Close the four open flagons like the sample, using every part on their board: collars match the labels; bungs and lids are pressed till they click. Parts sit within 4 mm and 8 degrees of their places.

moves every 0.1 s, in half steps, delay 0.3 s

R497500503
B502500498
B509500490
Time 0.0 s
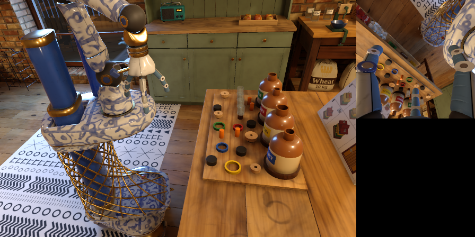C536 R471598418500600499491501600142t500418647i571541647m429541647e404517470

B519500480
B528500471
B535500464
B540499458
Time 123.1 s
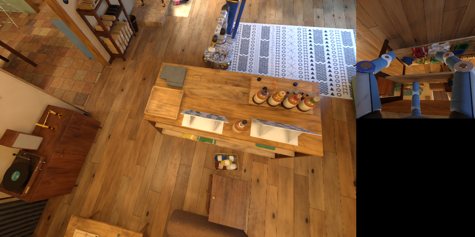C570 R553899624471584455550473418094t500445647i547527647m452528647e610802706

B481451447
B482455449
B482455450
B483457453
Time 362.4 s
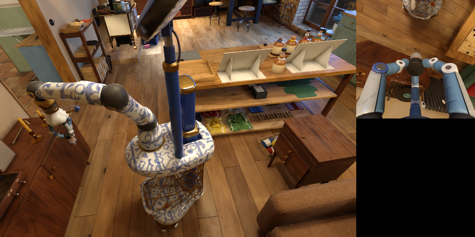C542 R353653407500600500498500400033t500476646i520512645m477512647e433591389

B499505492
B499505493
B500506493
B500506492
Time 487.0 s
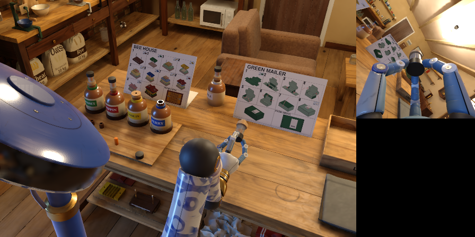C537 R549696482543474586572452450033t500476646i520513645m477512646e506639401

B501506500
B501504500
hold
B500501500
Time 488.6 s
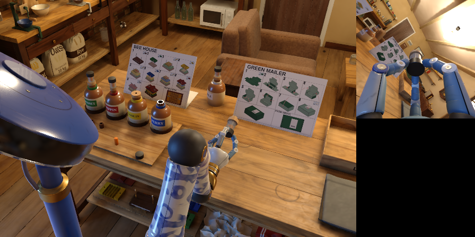C537 R542697489543475586572452450033t500477646i520513646m477512646e497638405

B502509501
B502508501
B501507501
B500506501
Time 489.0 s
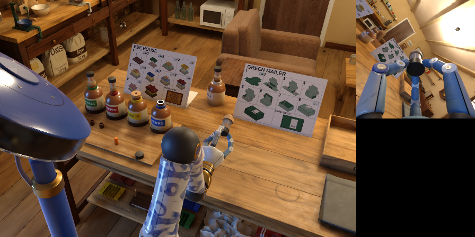C537 R538697490543474586572452450033t500477646i520513646m477512646e493638407

B501506500
B501505500
hold
hold
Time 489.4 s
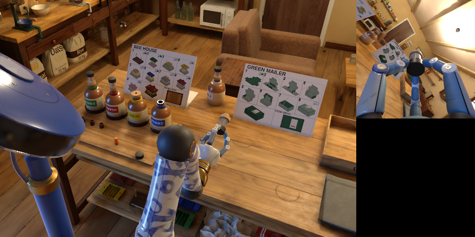C537 R535697492543474586572452450033t500477646i520513646m477512646e491638408

hold
B500501500
hold
B500502500
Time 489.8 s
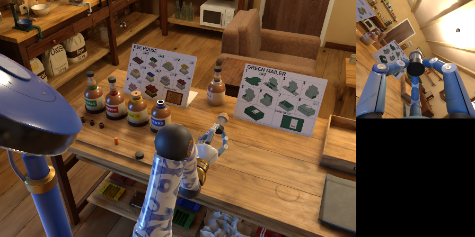C537 R535697492543474586572452450033t500477646i520513646m477512646e490638409

B500502500
B500503500
B501503500
B501504500
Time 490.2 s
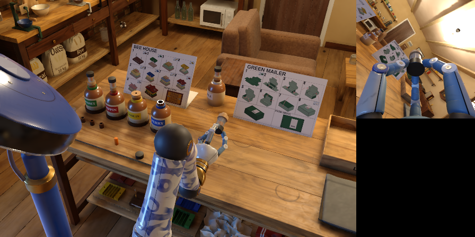C537 R534697493543474586572452450033t500477646i520513646m477512646e489638409

B501504500
B500504500
B500505500
B501506500
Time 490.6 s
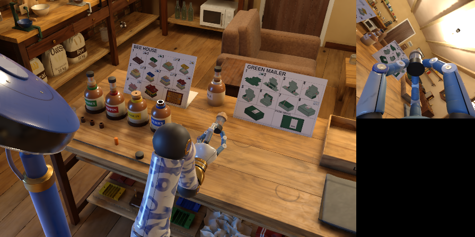C537 R533697494543474587572452450033t500477646i520513646m477512646e488638410

B501506500
B501506500
B501507500
B501507500
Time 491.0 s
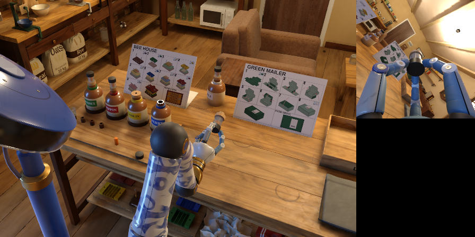C537 R531697495543474587572452450033t500477646i520513646m477512646e486638411

B501507500
B501508500
B501509500
B501509500
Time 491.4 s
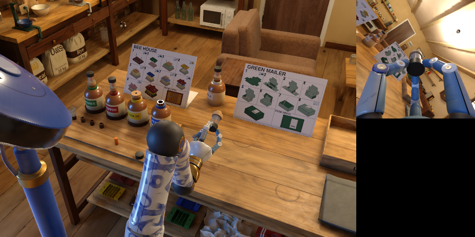C537 R528697497543474587572452450033t500477646i520513646m477512646e484638413

B501509500
Rt499515493i480489490 B501510500
B501511500
B501511500
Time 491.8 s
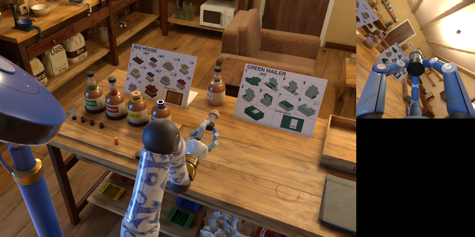C537 R525697499543474586572452450033t500477646i520513646m477512646e481638415

B502511500
B502511500
B501512500
B501512500
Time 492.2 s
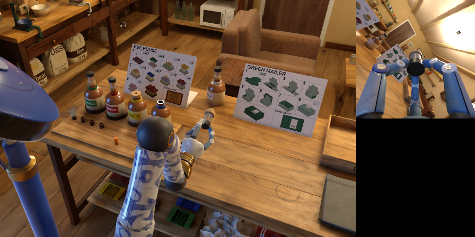C537 R522697501543474586572452450033t500477646i520513646m477512646e477638417

B502512500
B502513500
B502513500
B501514501
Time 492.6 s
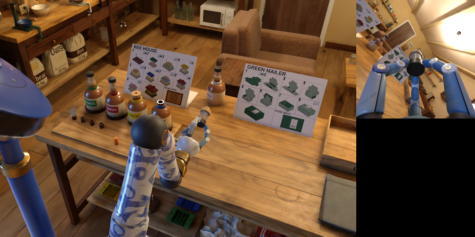C537 R517697504543474586572452450033t500477646i520513646m477512646e472638420

B501514501
B502514500
B502514500
B502515500
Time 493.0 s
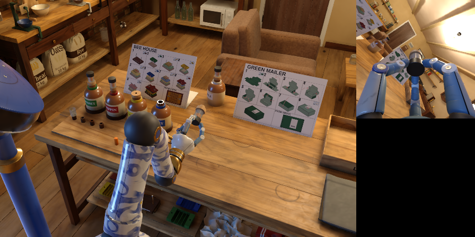C537 R512697507543474587572452450033t500477646i520513646m477512646e467638423

B502517501
B502518501
B502517501
B502516500
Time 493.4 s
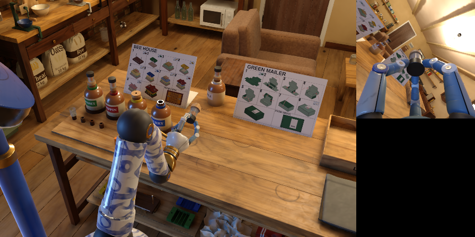C537 R507696509543474586572452450033t500477646i520513646m477512646e463638427

B502515499
B502515499
B502515500
B502516500
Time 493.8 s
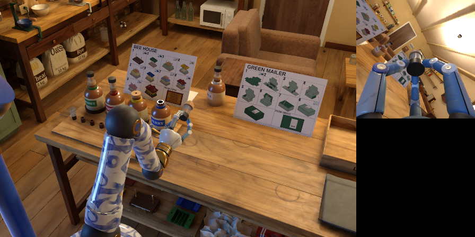C537 R501697514543474587572452450033t500477646i520513646m477512646e458639432

B502517500
B502517500
B502517500
Rt499515493i481488489m521490490 B502517500
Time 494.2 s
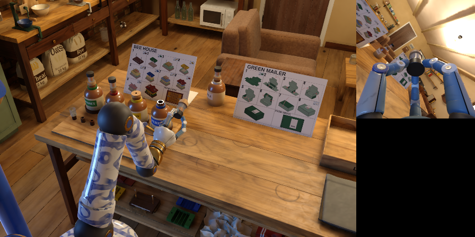C537 R495697518543474587572452450033t500477646i520513646m477512646e452639435

B502517500
B503518500
B503518500
B502518500
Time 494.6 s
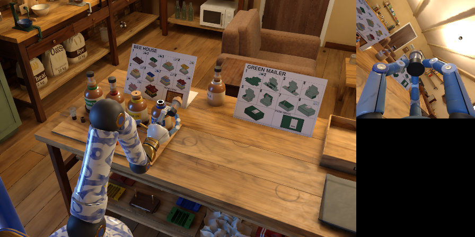C537 R489697522543474587572452450033t500477646i520513646m477512646e446639439

B502518500
B502518500
B502518501
B502518500
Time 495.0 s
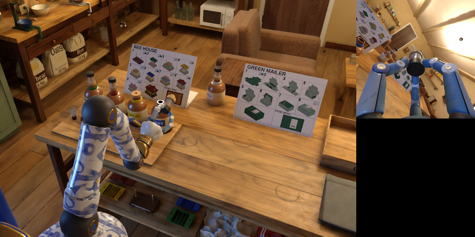C537 R483697526543474587572452450033t500477646i520513646m477512646e440639444

B503518500
B503519500
B502519500
B502518500
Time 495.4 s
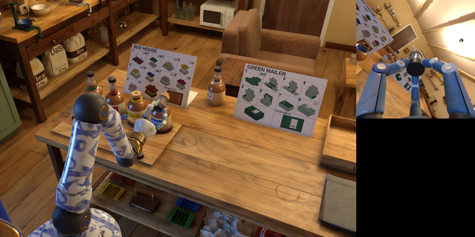C537 R476697530543474587572452450033t500477646i520513646m477512646e433639448

B502518500
B502519500
B502519500
B503518501
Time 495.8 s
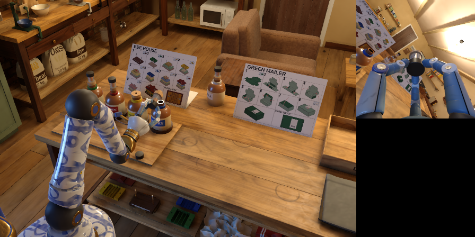C537 R469696534543474587572452450033t500477646i520513646m477512646e427639452

B503518501
B502518500
B502518500
B502518500
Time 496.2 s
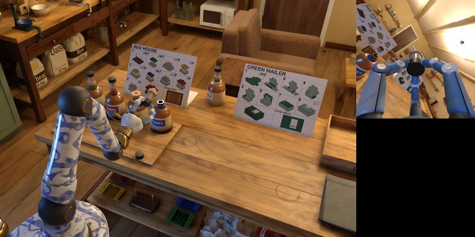C537 R463697539543474587572452450033t500477646i520513646m477512646e420639457

B502518500
B502518500
B502518500
B503518500
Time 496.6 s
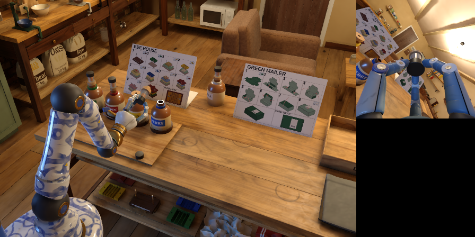C537 R456697543543474587572452450033t500477646i520513646m477512646e413639461

B503517500
B502517500
B502517500
B502517500
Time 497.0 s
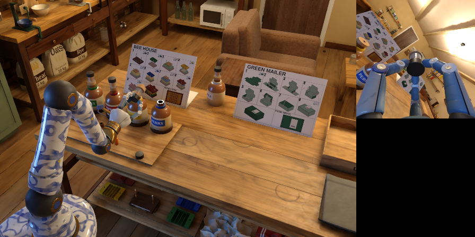C537 R449697548543474587572452450033t500477646i520513646m477512646e407639465

B502517500
B502517500
B502516500
B502516500
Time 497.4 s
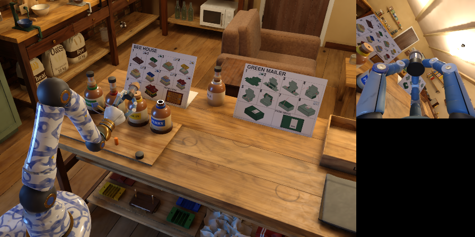C537 R444697551543474587572452450033t500477646i520513646m477512646e401639469

B502516500
B502516501
B502515501
B502515500
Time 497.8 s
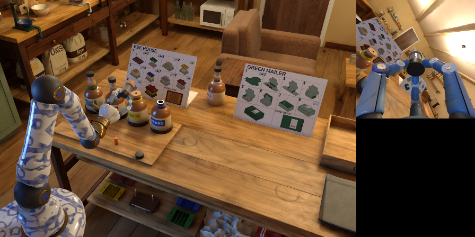C537 R438697555543474587572452450033t500477646i520513646m477512646e395639472

B502515500
B502514500
B502514500
B501514500
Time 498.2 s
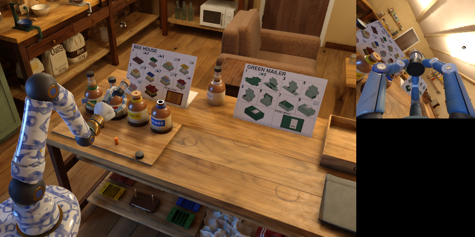C537 R432697559543474587572452450033t500477646i520513646m477512646e390639476

B501514500
Rt499515493m520489490 B502513500
B502513500
B502512500
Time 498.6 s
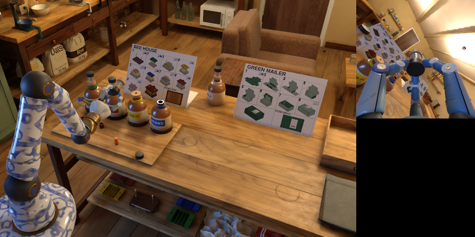C537 R426697562542474587572452450033t500477646i520513646m477512646e385639479

B501512500
B501512500
B501512501
B501511501
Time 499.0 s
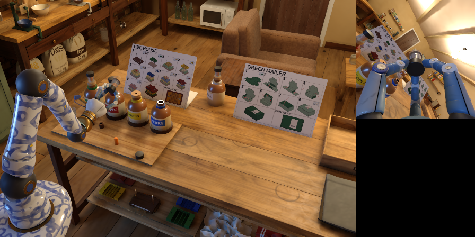C537 R422697565543474587572452450033t500476646i520513645m477512646e380639482

B501510500
B501510500
B501510500
B501509500
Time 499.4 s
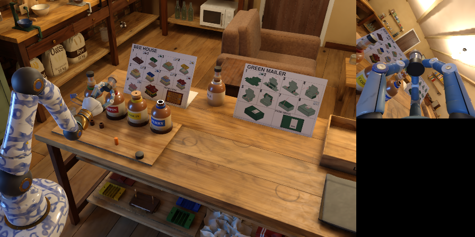C537 R418697568543474587572452450033t500476646i520513645m477512646e376639485

B500509500
B500509501
B500508500
B501507500
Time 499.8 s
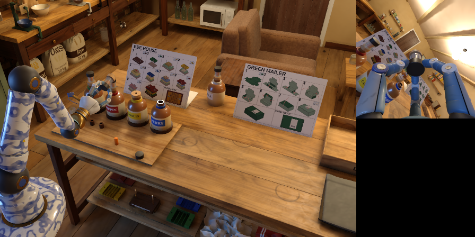C537 R415697571543474587572452450033t500476646i520513645m477512646e373639487

B501507500
B500507500
B500507500
B500506500
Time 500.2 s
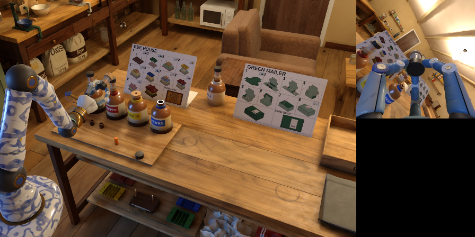C537 R412697572542474587572452450033t500476646i520513645m477512646e370639489

B500505500
B500505500
B500505500
B500504500
